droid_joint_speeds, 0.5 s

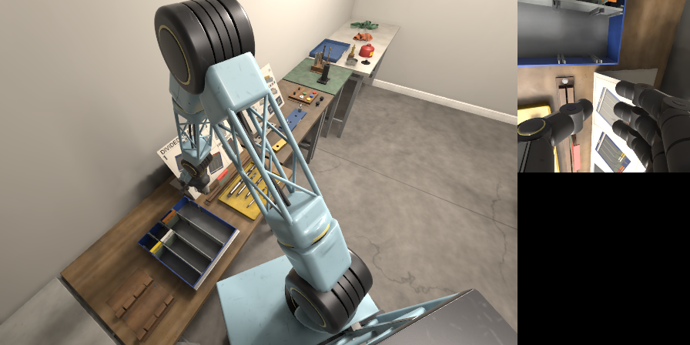R joints -21 37 0 123 -19 -3 4, 657 238 131, 35 16 -92, 74 56 38, 27, tips 0 -26 176, 30 24 178, 0 24 178, -30 24 178. Torso joints 596. Camera 12 176 942, 59 -23 -78, -36 -93 0

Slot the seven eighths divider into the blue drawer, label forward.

[0.53, 0.08, 0.35, -0.28, 0.03, 0.56, -0.34, 0.82, 0.000, 0.000, 0.000, 0.000, 0.000, 0.000, 0.000, 0.000, 0.000, 0.000, 0.000, 0.000, 0.000]
